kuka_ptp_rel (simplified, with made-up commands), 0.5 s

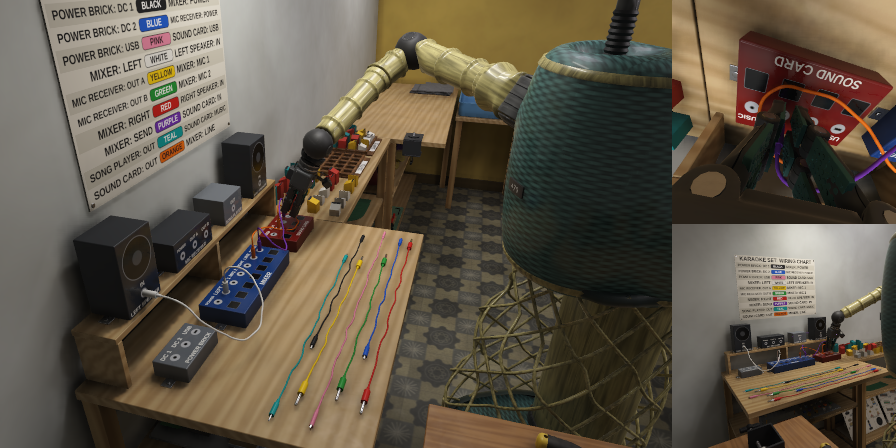R joints 120 73 36 119 -118 -56 79, 655 -477 90, 35 -12 -93, 41 91 4, 10. Torso joints 671. Base. Camera 741 909 762, -14 -87 -46, -99 15 2

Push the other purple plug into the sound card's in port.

PTP_REL {A1 -0.82, A2 -0.51, A3 -0.25, A4 -0.44, A5 -0.64, A6 0.89, A7 0.67}
GRIP(5.6)
